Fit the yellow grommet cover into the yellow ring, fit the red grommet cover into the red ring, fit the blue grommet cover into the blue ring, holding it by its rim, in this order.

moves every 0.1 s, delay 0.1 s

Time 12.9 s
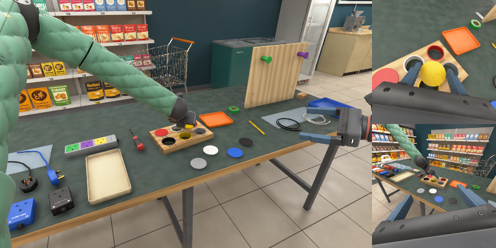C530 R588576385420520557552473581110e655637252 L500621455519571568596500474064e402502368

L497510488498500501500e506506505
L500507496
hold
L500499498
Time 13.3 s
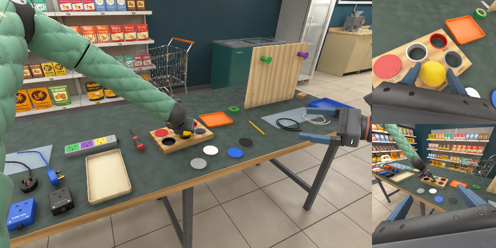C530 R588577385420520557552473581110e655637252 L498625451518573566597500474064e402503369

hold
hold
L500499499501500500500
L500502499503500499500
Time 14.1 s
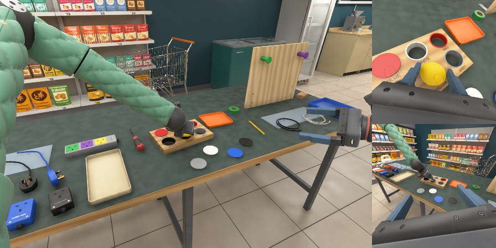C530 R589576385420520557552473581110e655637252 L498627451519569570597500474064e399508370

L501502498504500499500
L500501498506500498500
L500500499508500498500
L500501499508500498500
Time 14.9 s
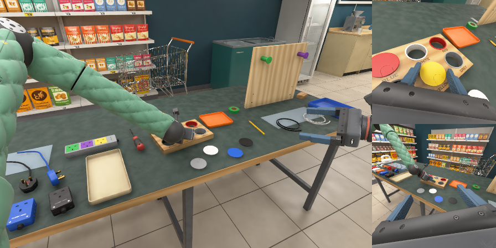C530 R588576385420520557552473581110e655637252 L498629450522554581597500474064e393519372

L500500498
hold
L500500498500500500512
hold
L500500498499500500500
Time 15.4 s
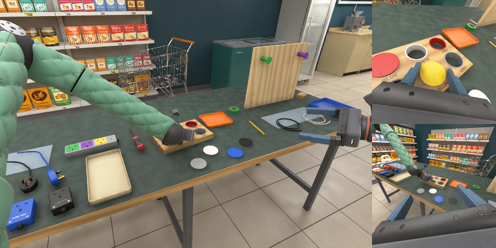C530 R588577385420520557552473581110e655637252 L498629450522554581597500474076e393519372

L500498499
L500495499
L500489499
L494483500500499500500
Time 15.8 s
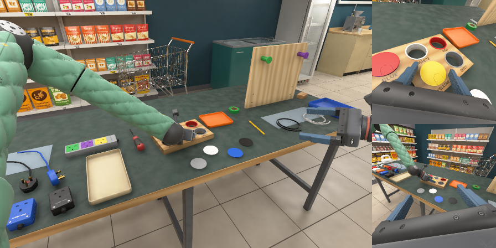C530 R589576385420520557552473581110e655637252 L498628450522555581597500474076e393518371

L479482504498497500500e490493493
L465484509497495500500e484494490
L453490512496493501500e480494488
L451496512495493501500e484497490
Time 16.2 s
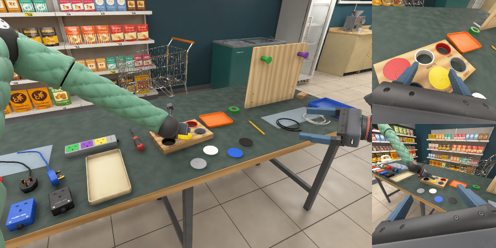C530 R589576384420520557552473581110e655637252 L488622453518557580598500479076e384514365

L458499510496494501500e487499492
L468501507497495501500
L480504504
L491502502499498500500
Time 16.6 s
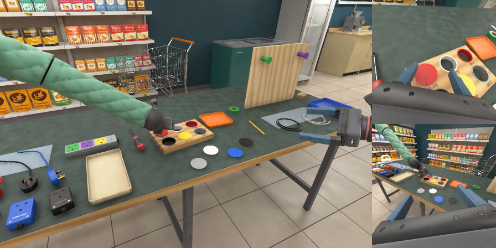C530 R589576385420520557552473581110e655637252 L472623457511562578599500487076e378514361

R501499498
L499499499
hold
hold
hold
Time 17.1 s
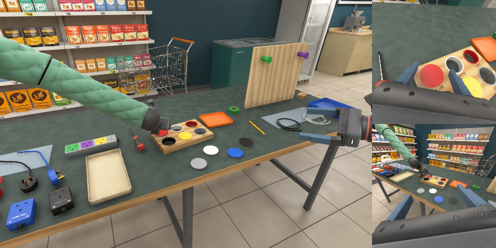C530 R589576385420520557552473581110e655637252 L470624458510562578599500488076e377514361

hold
hold
L502498498
hold
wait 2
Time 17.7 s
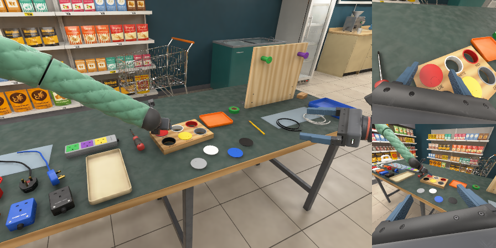C530 R589576384420520557552473581110e655637252 L471624458510562578599500488076e378514362

L499501499
L499504499
L499507499501500501500
L500508498
L501507498
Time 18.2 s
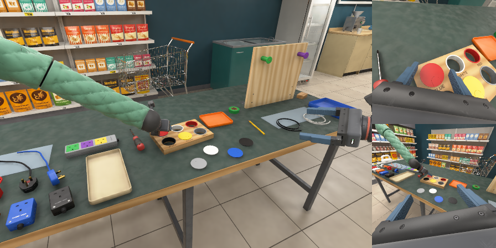C530 R589576385420520557552473581110e655637252 L470627458509562578599500488076e378516363

L501503499
L500500499
hold
hold
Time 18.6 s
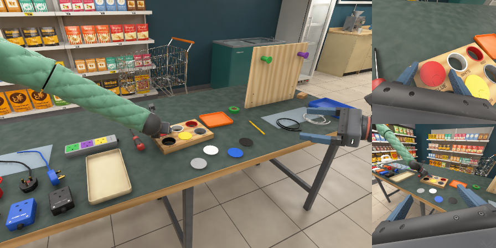C530 R589576384420520557552473581110e655637252 L470629458509562578599500488076e379517363

hold
hold
hold
L500497499
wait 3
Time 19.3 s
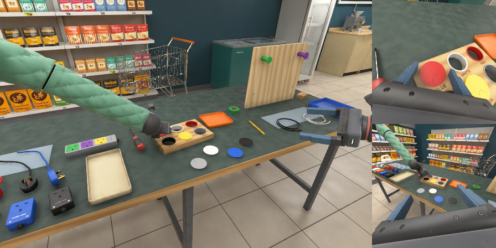C530 R589576384420520557552473581110e655637252 L470629458509562578599500488076e379516363

L500498499500500500481
hold
hold
L500498498
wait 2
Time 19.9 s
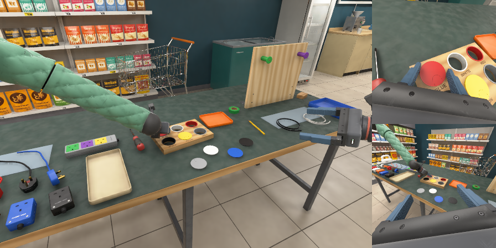C530 R589576384420520557552473581110e655637252 L470629458509562578599500488064e378516363

L500495499500500500492
L500491499
L503484500
L509478503499501500500e514489504
L521478510497502501500e527484509
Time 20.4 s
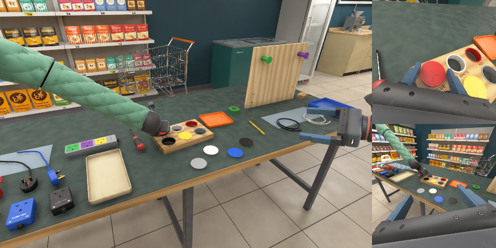C530 R589576384420520557552473581110e655637252 L471625458510562578599500488064e379513362

L534483517495504501500
L542491522494505501500
L546495524494506501500
L546497524494505501500e556498522
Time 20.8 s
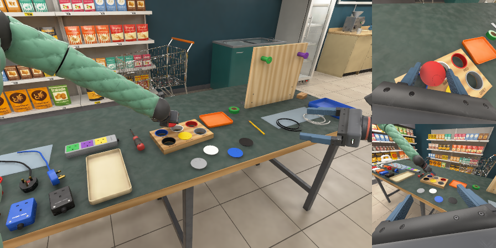C530 R589576385420520557552473581110e655637252 L485620466513568573598500482064e398504368

L545498523494505501500e546511522
L538502520495505501500e534522521
R499498498 L532506516496504500500e532523519
L520509510498502500500
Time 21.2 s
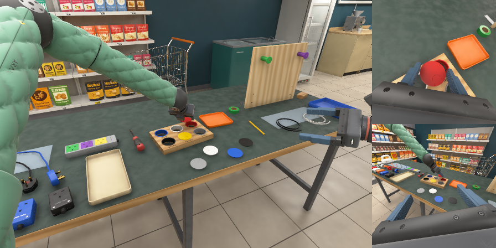C530 R588577384420520557552473581110e655637252 L504622477517574565597500475064e411510375

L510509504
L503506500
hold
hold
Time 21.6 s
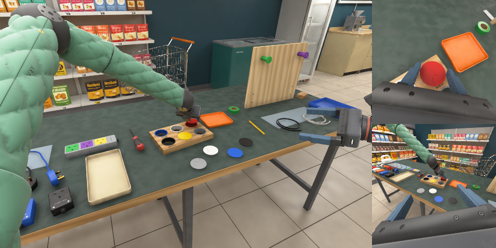C530 R588577384420520557552473581110e655637252 L507625478518574564596500474064e414512376

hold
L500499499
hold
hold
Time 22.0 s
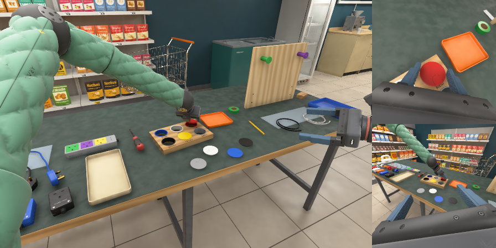C530 R588577384420520557552473581110e655637252 L507625478518574564597500474064e414512376

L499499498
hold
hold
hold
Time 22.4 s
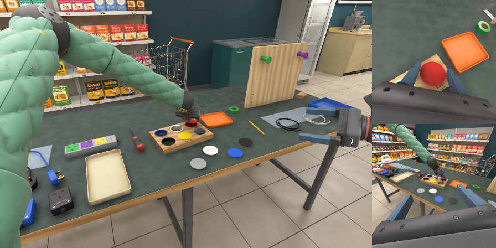C530 R588577384420520557552473581110e655637252 L506625478518574564597500474064e414512376

L500499499
L500501500503501500500
L499502500506501499500
L499503500507500499500
R500498499 L500502500506500499500
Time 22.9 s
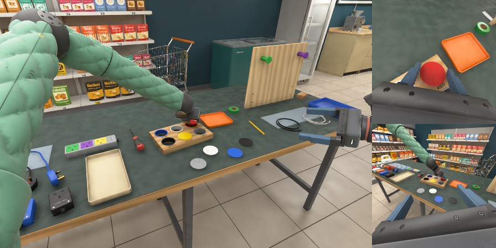C530 R588577384420520557552473581110e655637252 L506626479519570569596501473064e412515377

L501503499
L500503498503500499500
L500500498505500499500
L499500498507500498500
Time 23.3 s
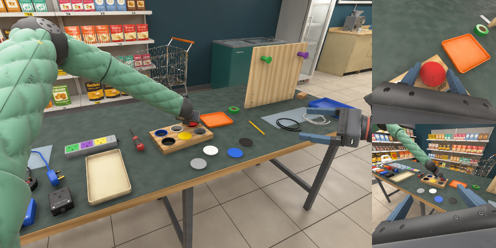C530 R588577384420520557552473581110e655637252 L506628479519566573596501473064e409519377

L500500499508500498500e504513505
L500501499508500498500e510508505
L500500498508500498500e513504505
L500500498506500498500e511504504
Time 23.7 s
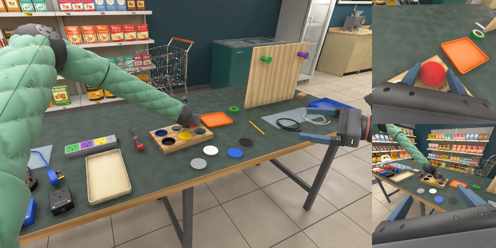C530 R588577384420520557552473581110e655637252 L506629479521556580596501473064e409522378

hold
hold
hold
L500500499500500500512
hold
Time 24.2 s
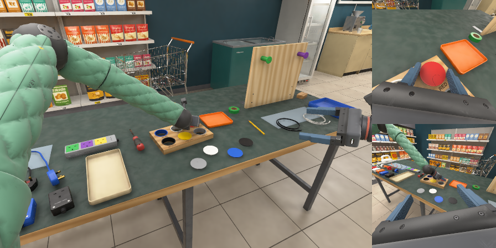C530 R588576385420520557552473581110e655637252 L506629479522554581596501473064e409521378

hold
L500498499
hold
L500494499
L500488499
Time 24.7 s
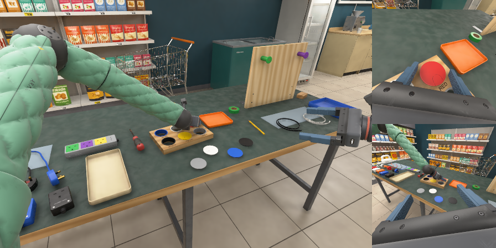C530 R588576384420520557552473581110e655637252 L506629478522554581596501473076e409521378

L506481492500501500500
L514478482500502500500
L524481471499504501500
L531487463498505501500e517489501
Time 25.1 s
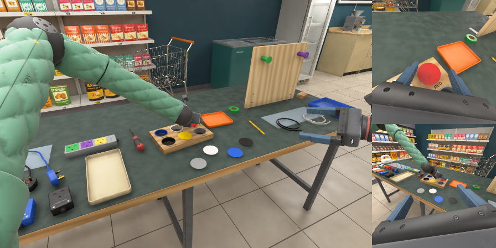C530 R588576384420520557552473581110e655637252 L510622474524554581596500471076e410514376

L536493459498506501500e519494503
L535496459498506501500e521496504
L535498459498506501500
L536498458498507500500
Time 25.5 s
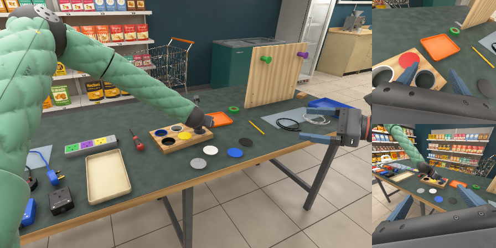C530 R588577385420520557552473581110e655637252 L525620457530557577593501463076e415510376

L537499457498507500500e526498505
L536500457498507501500e526500505
L535502459497507501500e523508507
L535505459497507501500e517519510
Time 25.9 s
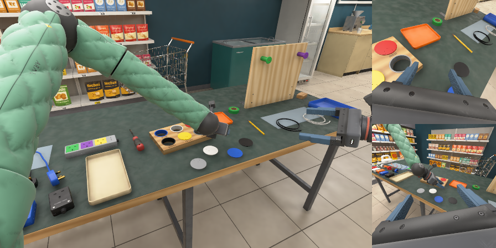C530 R588577384420520557552473581110e654637252 L540620440536559572589501454076e423509377

L529509465498506500500e513525511
L521512473499505500500e511524510
L511508485499503500500e508518507
hold
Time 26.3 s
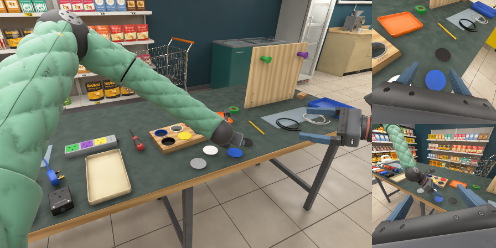C530 R588576384420520557552473581110e654637252 L551624427541562567585500447076e426516380

L500498498
hold
L499499499
L499500500500501500500
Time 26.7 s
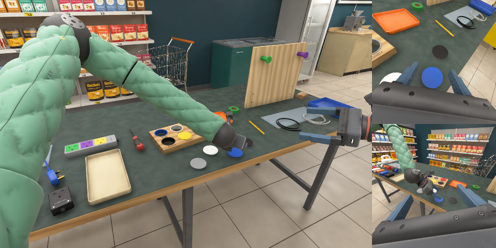C530 R588576384420520557552473581110e654637252 L552624426542562567585500447076e425517380

L500501499500503500500
L501503498500507500500
L501505497500511500500
L501506497500514500500
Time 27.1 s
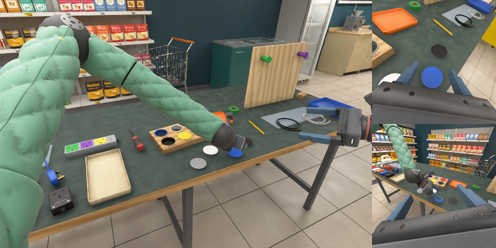C530 R588576384420520557552473581110e654637252 L552626426548562562579500439076e423517380

L501508497500516500500
L501508498500516500500
L500507499499513500500
L500506498499511501500e506502502
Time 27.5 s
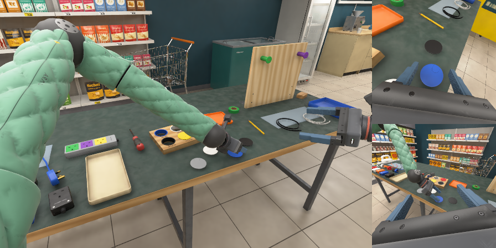C530 R588576384420520557552473581110e655637252 L553630426559562552566500425076e420519380

L500507498500508501500e510500502
L500507498500504500500e513501503
L500507499e513502503
L500504500e512503503
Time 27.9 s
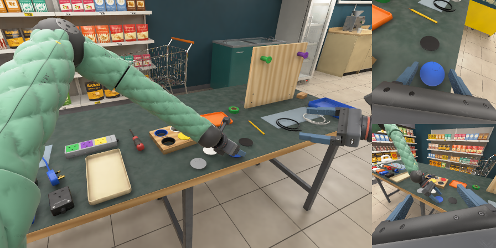C530 R588577384420520557552473581110e654637252 L553633425563563546559500419076e422518380

Le509504503
hold
hold
L499498498500500500481
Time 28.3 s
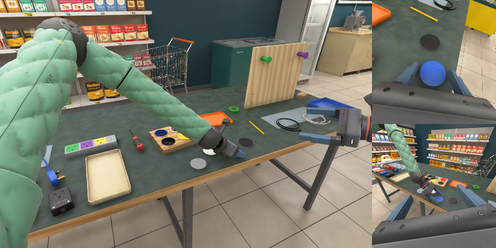C530 R588577384420520557552473581110e654637252 L553635425563563546559500419076e422519380

hold
hold
hold
hold
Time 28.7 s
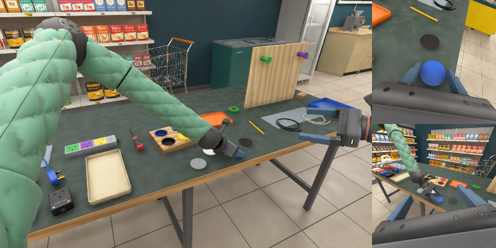C530 R588577384420520557552473581110e654637252 L553634425563563546559500419064e422518380

L500496500
L500491500500500500492
L497481500
L494471500
L483468505500498500500
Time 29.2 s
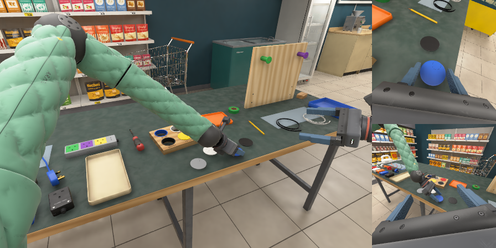C530 R588577384420520557552473581110e654637252 L552629425563563546559500419064e421512378

L469471511499493501500
L456478517498489502500
L450484520497487502500e486479487
L447490521497487502500e479492490
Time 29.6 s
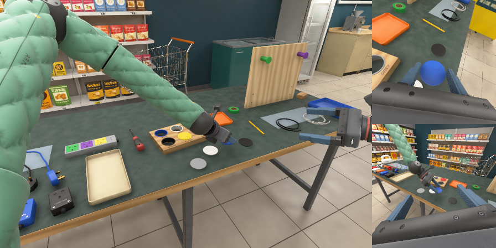C530 R588577384420520557552473581110e654637252 L539619431557565551567499426064e413500371

L446494521497486502500e481494491
L447496520497486502500e481498493
L448496520497486503500e481499493
L446498520497486503500e485498493
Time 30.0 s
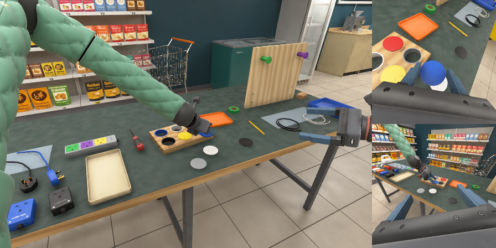C530 R588577385420520557552473581110e655637252 L514617441543569558582498443064e401498366

L447499520497486503500e492494493
L448499520498486502500e488500495
L447500520497486502500e485506497
L448502519497486502500e490505498
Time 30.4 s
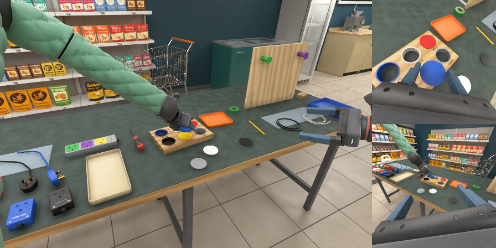C530 R588577385420520557552473581110e655637252 L494617449530572562591498458064e391497362

L449504519497486503500e497501499
L455509516498489503500e500504502
L466512513499494501500e500509505
L479514507e500513507
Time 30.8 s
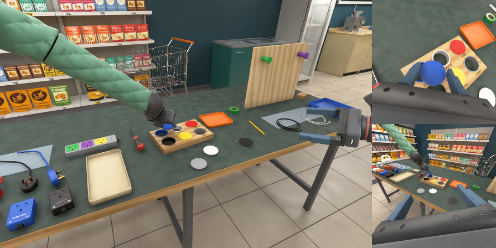C530 R589577385420520557552473581110e655637252 L474620457517575563597500474064e387499360

L491511503
L498507499
hold
hold
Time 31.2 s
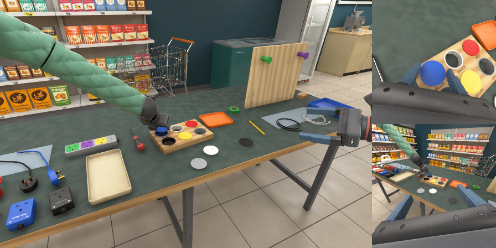C530 R589577385420520557552473581110e655637252 L470625458517575563597499475064e385502360

hold
hold
L500498499
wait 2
L501497499
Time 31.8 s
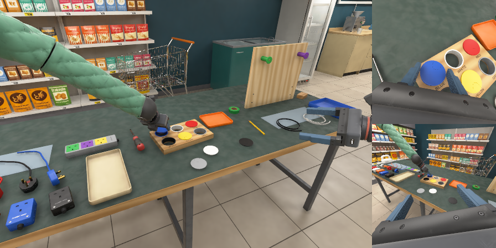C530 R589577385420520557552473581110e655637252 L470625458517575563597499475064e385502360

hold
hold
hold
L500500498500499501500
L499502497
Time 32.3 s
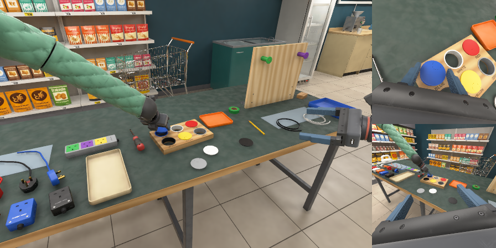C530 R589576385420520557552473581110e655637252 L471625458516576563597500475064e386502361

L499503496
L499503497
L500502498501500500500
L501502499504500500500
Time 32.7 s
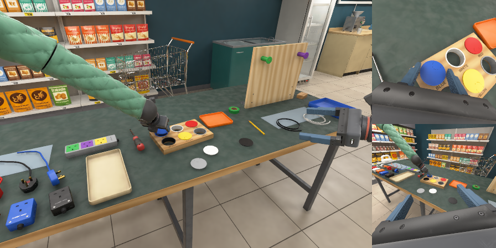C530 R589576385420520557552473581110e655637252 L470627458516575564597500476064e385503361

L501501498506500499500
L499501498508499498500
L499500499508500498500
L500501498508500498500
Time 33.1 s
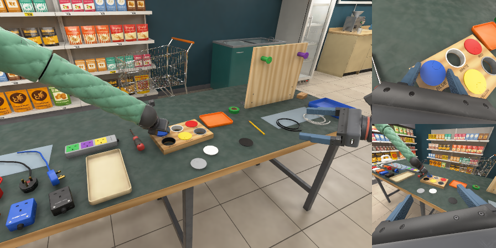C530 R589576385420520557552473581110e655637252 L470628458517568571597501476064e378512361

L501500498507500498500
L500499498505500499500
hold
hold
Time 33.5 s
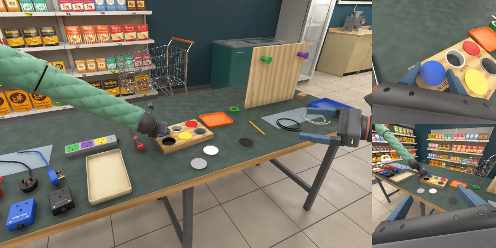C530 R589577385420520557552473581110e655637252 L470629457518563576597501476064e374518361

hold
hold
L500498499500500500512
hold
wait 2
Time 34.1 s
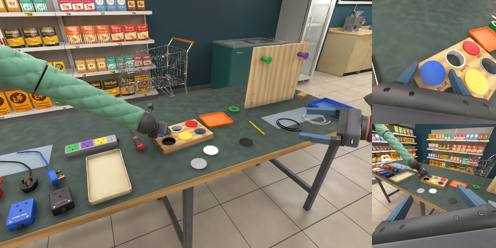C530 R589577385420520557552473581110e655637252 L470629457518563575597501476076e374518361

L501496498
L501490498
L500482497501500501500
L499469492e500485494
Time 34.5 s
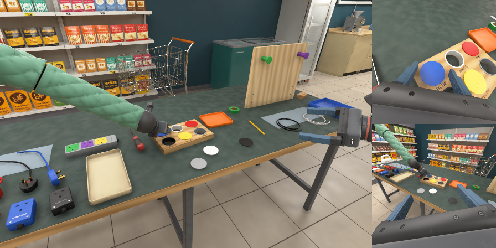C530 R589577385420520557552473581110e655637252 L470626457518563576597501476076e374515360

L498460486e495481488
L495455477e489478482
L493458471e487479480
L493465470e488484482
